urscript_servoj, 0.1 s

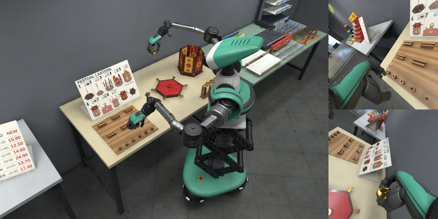R joints 122 68 -100 84 108 -67 -17, 577 -351 302, 0 1 -100, 85 53 0, 22, tips 15 27 124, 24 64 125, 7 65 125, -10 42 56, -22 42 51. L joints 109 65 -105 114 56 -75 80, 542 279 165, 0 -1 -100, -91 -42 0, 45, tips 15 -17 125, 24 -77 126, 7 -77 125, -10 -40 66, -21 -39 59. Torso joints 223. Base. Camera 203 1279 1323, 12 -71 -69, -98 -20 3
servoj([2.1286, 1.1886, -1.7512, 1.4663, 1.8863, -1.1614, -0.2924]) # right
rq_move(195) # right
set_thumb([0.015, 0.027, 0.124]) # right
set_index([0.024, 0.064, 0.125]) # right
set_middle([0.007, 0.065, 0.125]) # right
set_ring([-0.010, 0.042, 0.056]) # right
set_little([-0.022, 0.042, 0.051]) # right
servoj([1.9092, 1.1346, -1.8241, 1.9926, 0.9725, -1.3023, 1.4002]) # left
rq_move(135) # left
set_thumb([0.015, -0.017, 0.125]) # left
set_index([0.024, -0.077, 0.126]) # left
set_middle([0.007, -0.077, 0.125]) # left
set_ring([-0.010, -0.040, 0.066]) # left
set_little([-0.021, -0.039, 0.059]) # left
set_torso([0.223])
set_base([0.000, 0.000, 0.0000])

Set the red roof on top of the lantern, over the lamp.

servoj([2.1296, 1.1921, -1.7507, 1.4697, 1.8864, -1.1609, -0.2913]) # right
rq_move(235) # right
set_thumb([0.017, 0.046, 0.118]) # right
set_index([0.023, 0.056, 0.123]) # right
set_middle([0.006, 0.055, 0.121]) # right
set_ring([-0.011, 0.043, 0.056]) # right
set_little([-0.021, 0.041, 0.051]) # right
servoj([1.9098, 1.1351, -1.8242, 1.9950, 0.9712, -1.3042, 1.4014]) # left
rq_move(134) # left
set_base([-0.009, -0.018, -0.0905])
